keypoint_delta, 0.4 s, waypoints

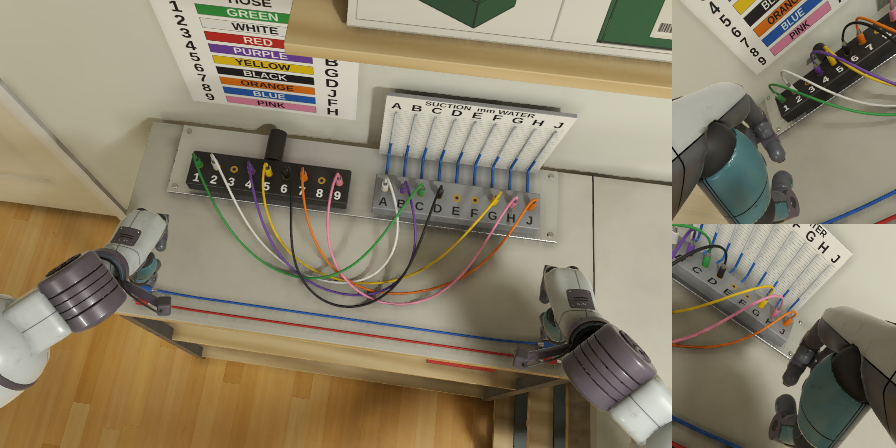R 347 959 199, 7 100 0, 15 -1 99, 3, tips 24 42 133, 27 76 135, 9 54 92. L -318 951 292, -9 100 1, -12 0 -99, 3, tips 24 -41 133, 27 -75 135, 9 -55 93. Base. Camera 1094, -1 94 35, 100 1 0

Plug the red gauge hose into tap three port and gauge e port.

R491591441566485488568485497t500499500i500500499m500500500 L486599444435485507436485516t500500499i500500500m500500500 B500500500
